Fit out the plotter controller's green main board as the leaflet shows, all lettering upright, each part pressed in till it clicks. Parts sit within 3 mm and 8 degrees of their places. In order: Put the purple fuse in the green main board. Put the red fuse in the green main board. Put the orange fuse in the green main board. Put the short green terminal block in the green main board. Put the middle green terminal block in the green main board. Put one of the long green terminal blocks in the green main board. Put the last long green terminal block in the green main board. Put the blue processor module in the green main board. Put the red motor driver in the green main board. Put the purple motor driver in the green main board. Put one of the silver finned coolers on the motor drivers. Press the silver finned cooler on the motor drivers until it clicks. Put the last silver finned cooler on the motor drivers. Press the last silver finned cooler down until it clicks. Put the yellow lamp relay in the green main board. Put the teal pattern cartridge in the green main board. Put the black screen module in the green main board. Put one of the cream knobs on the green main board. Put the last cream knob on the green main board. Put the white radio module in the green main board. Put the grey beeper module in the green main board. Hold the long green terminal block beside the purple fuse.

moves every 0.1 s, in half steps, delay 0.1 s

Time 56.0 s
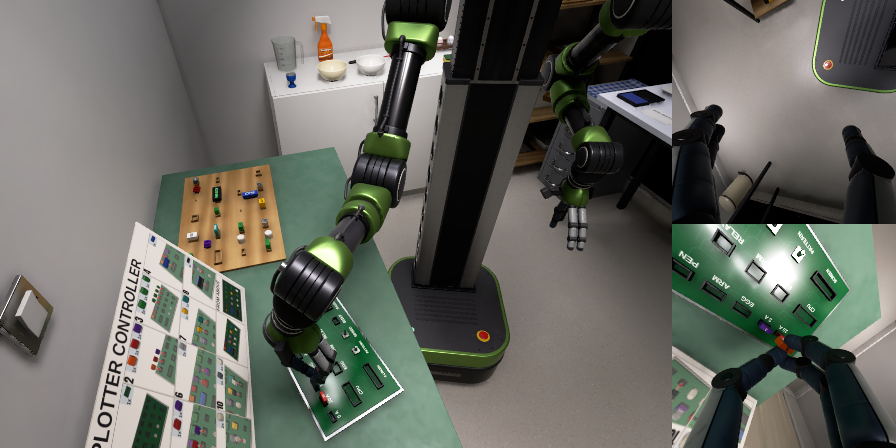C544 R484662323525596486593472477000t500495644i512509647m488500643e516619409 L646688433495593464512537592126t500575645i512426647m488426647e658615521

R527554441498494500500
R512550471
R504538489
R502522498
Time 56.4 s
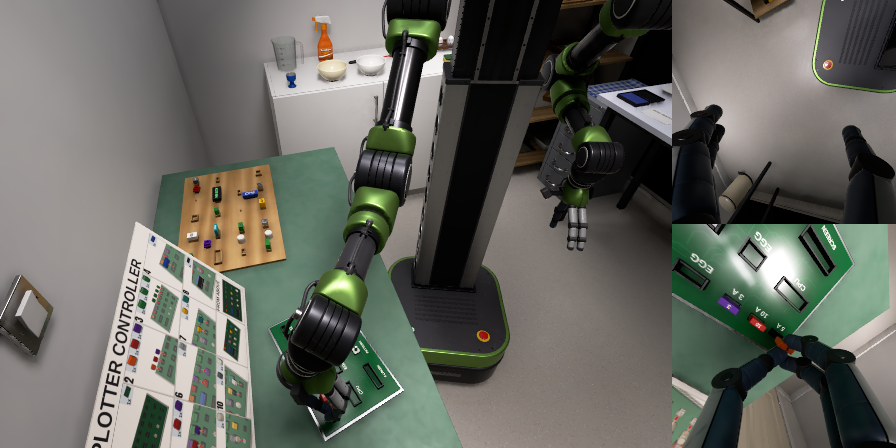C544 R489670313526596487594472480000t500495644i512509647m488500643e517610400 L646688433495593464512537592126t500575645i512426647m488426647e658615521

hold
R500504502
hold
Rt500518491i500475486
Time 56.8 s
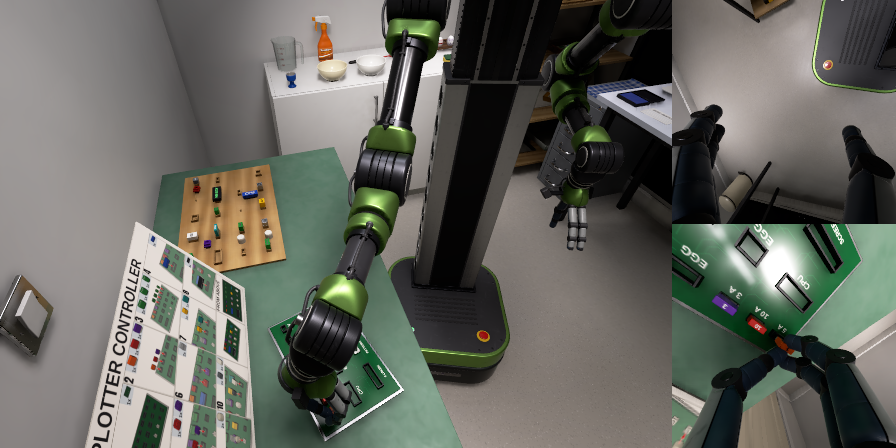C544 R489672313526596486594472480000t500495644i512509647m488500643e518610399 L646688433495593464512537592126t500575645i512426647m488426647e658615521

hold
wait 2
R501498504
R499498504
hold
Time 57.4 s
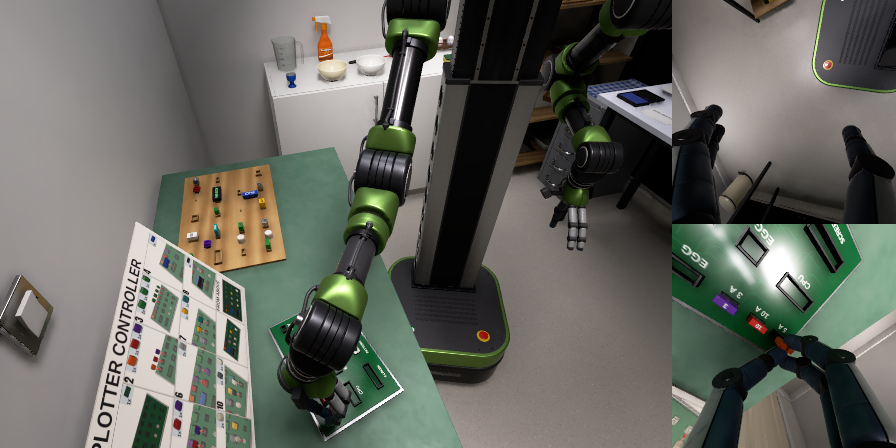C544 R489672313526596486594472480000t500495644i512509647m488500643e517610399 L646688433495593464512537592126t500575645i512426647m488426647e658615521

hold
hold
R499500504498500492500
R497500505495502487500i500474485
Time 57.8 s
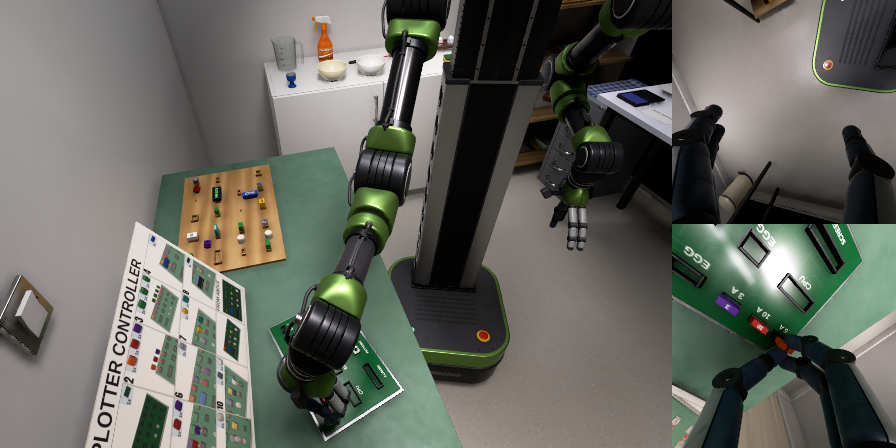C544 R488672313526596486594472480000t500495644i512509647m488500643e517610399 L646688433495593464512537592126t500575645i512426647m488426647e658615521

R495502503495502487500
hold
hold
R500500502
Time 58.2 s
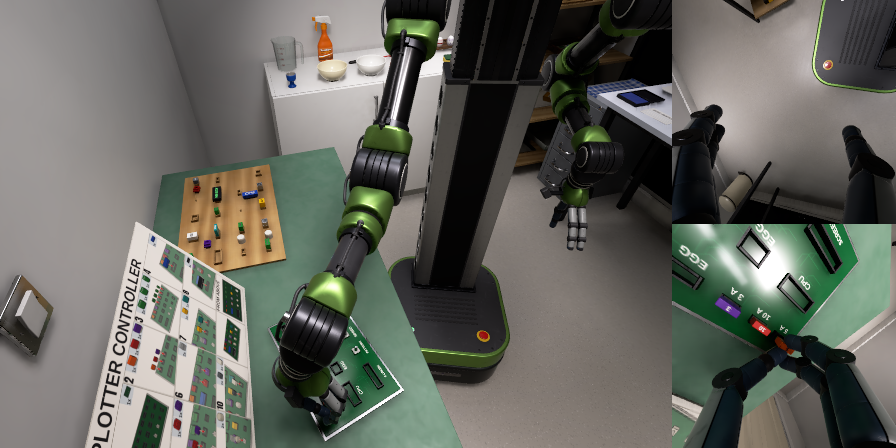C544 R488672313532593484592465480000t500495644i512508647m488500643e515610400 L646688433495593464512537592126t500575645i512426647m488426647e658615521

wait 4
R502498502
R502500502
hold
R502502502
R502504502
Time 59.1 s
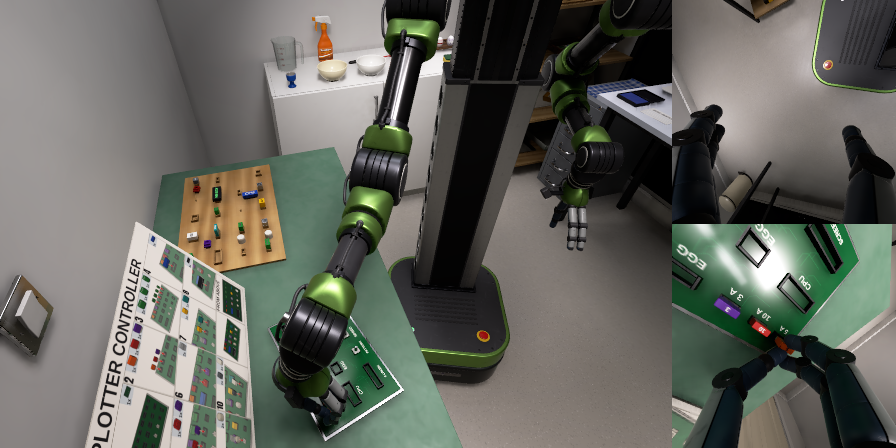C544 R488673313532593484592465480000t500495644i512508647m488500643e515610400 L646688433495593464512537592126t500575645i512426647m488426647e658615521

R502508502
R502508502
hold
R500506502
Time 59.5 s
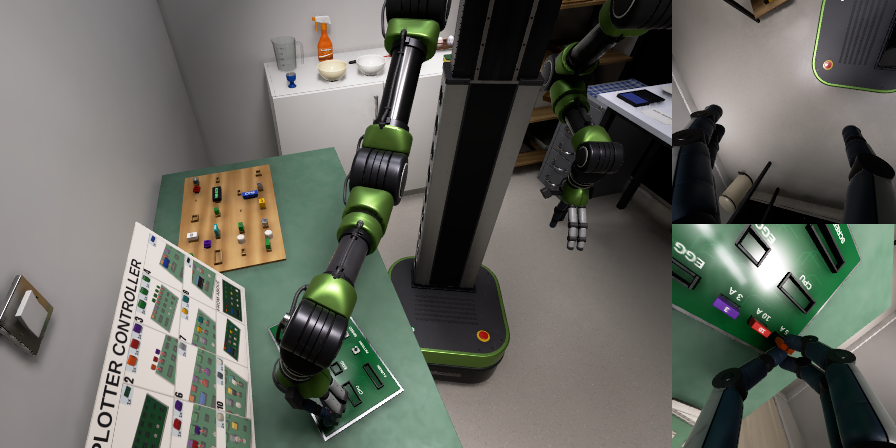C544 R488674313532593484592465480000t500495644i512508647m488500643e515610400 L646688433495593464512537592126t500575645i512426647m488426647e658615521

hold
hold
Rt500517491i500473484
hold
